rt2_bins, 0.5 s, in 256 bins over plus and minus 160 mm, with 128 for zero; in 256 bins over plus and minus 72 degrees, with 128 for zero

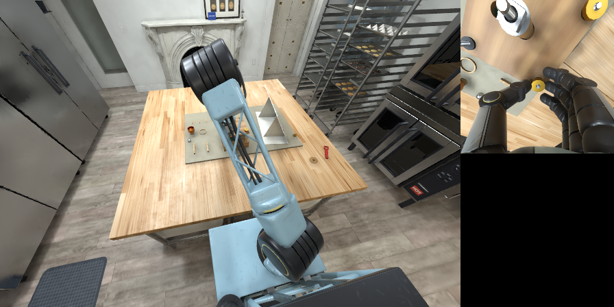R 770 46 1087, 0 0 -100, -86 -51 0, 23, tips 0 -23 176, 30 19 178, 0 24 179, -30 18 177. Base. Camera 15 187 1791, 62 -14 -77, -22 -98 0

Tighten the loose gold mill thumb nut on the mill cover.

0 127 128 128 128 128 142 209 128 124 129 128 129 128 128 133 129 128 129 128 128 128 128
